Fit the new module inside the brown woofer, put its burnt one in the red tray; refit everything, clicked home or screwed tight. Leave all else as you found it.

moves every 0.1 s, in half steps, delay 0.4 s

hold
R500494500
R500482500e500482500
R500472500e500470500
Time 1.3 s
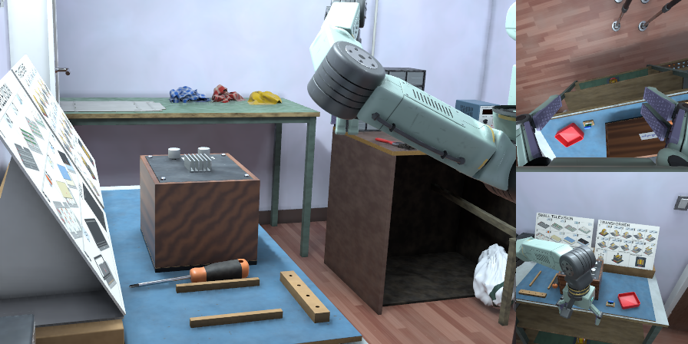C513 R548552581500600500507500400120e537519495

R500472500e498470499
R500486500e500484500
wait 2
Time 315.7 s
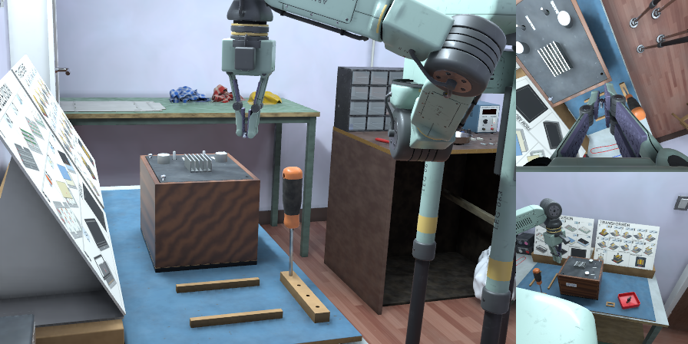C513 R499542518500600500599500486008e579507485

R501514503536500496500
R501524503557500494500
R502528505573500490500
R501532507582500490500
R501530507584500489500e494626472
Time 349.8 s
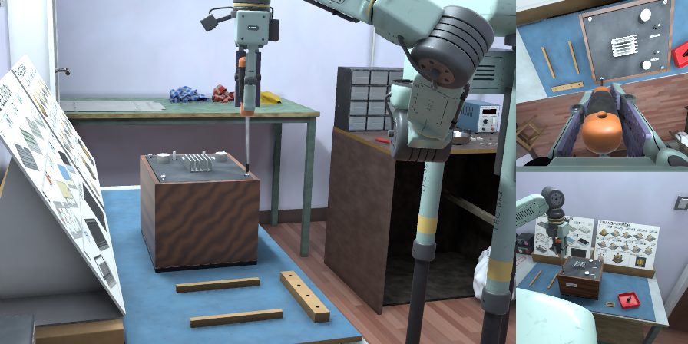C513 R499530523500600500480500598029e574505487

R500500500500396500500e500500500
R500504500500420500500
R501510498500456500500
R503508499500522500500
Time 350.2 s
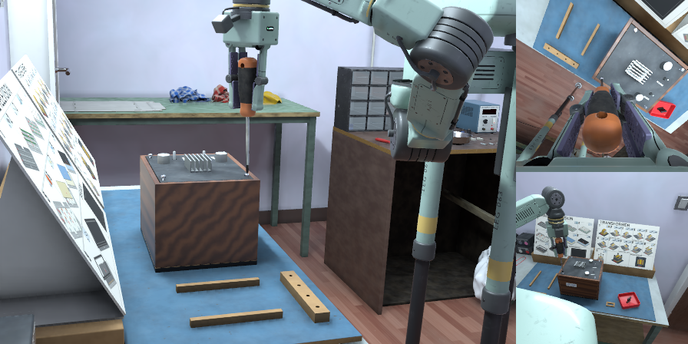C513 R499530522500600500417500555029e574505487

R499502502500580500500
R497502501500606500500e466542483
R499502502500610500500e482524491
R500502500500610500500e497506496
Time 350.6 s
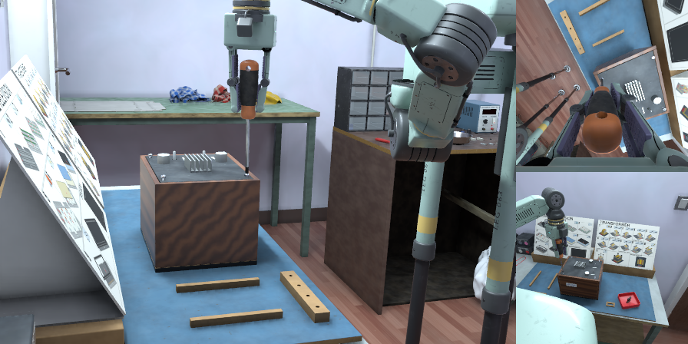C513 R499532522500600500401500513029e576504488

R499502502500612500500e498502499
R500502500501608498500e498502499
R500502500500610500500e502498501
R502502501500610500500e504496502
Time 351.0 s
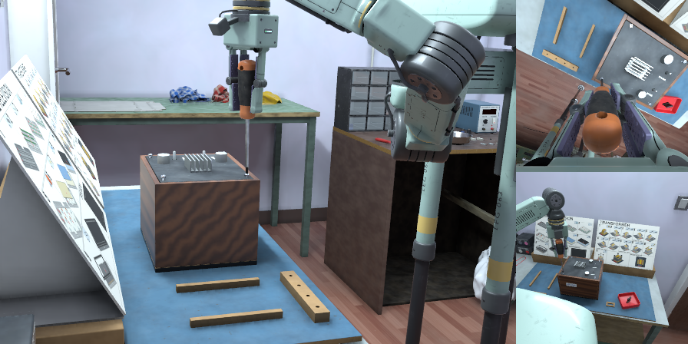C513 R499532523500600500438500578029e571510485

R501502503500612500500e500500500
R499502502500612500500e498504499
R500502500500612500500e496504498
R500502500500612500500e495508497
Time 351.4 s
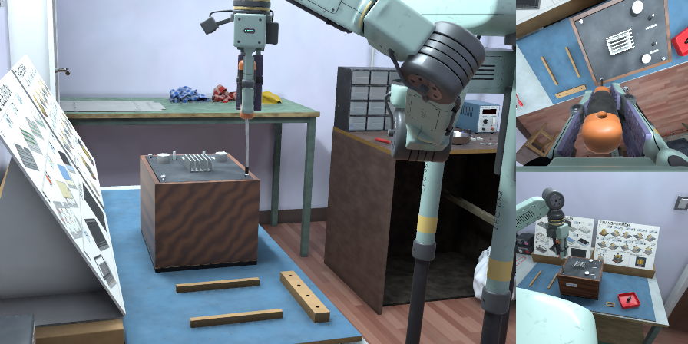C513 R499532523500600500514500599029e571510485

R502502501500612500500e496506498
R502502501500610500500e502498501
R500502500500612500500e504496500
R501502498500610500500e500500500
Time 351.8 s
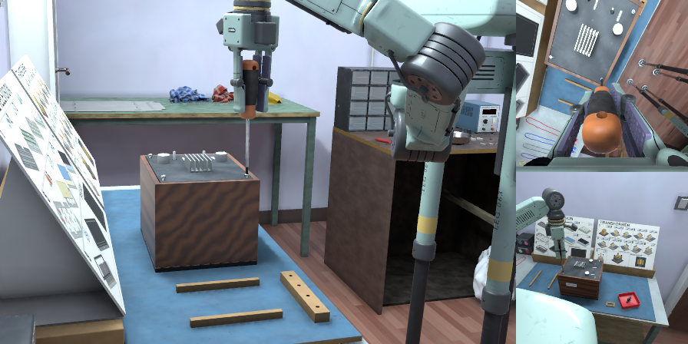C513 R499532523500600500587500549029e571511484

R501502498500610500500e501504498
R501502498500610500500e502498501
R500502500500612500500e504496502
R500502500500610500500e500500500
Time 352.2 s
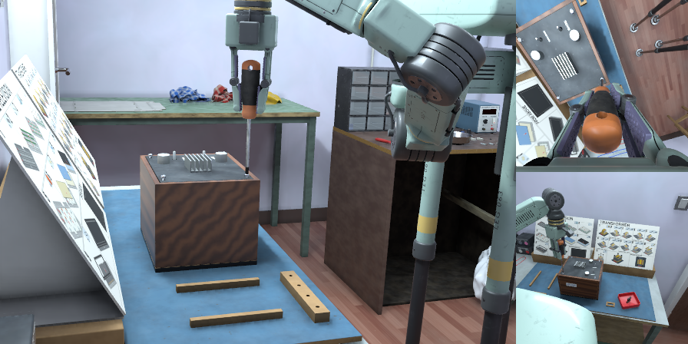C513 R500532523500600500598500479029e571511484

R500502500500610500500e498504499
R499502497500610500500e489516494
R499502497500606500500e489516494
R498502499500566500500
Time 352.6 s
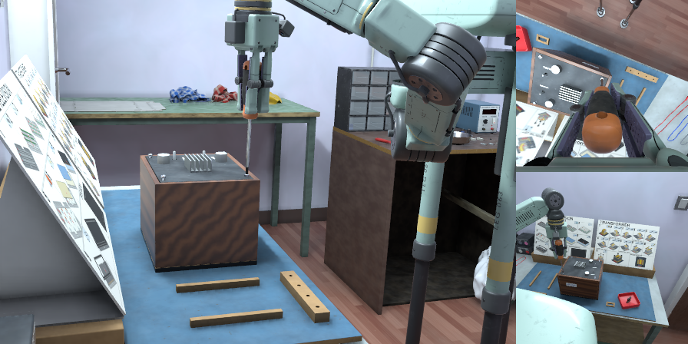C513 R500532523500600500552500414029e571511484

R500502500500522500500
hold
hold
R500496500500490500500
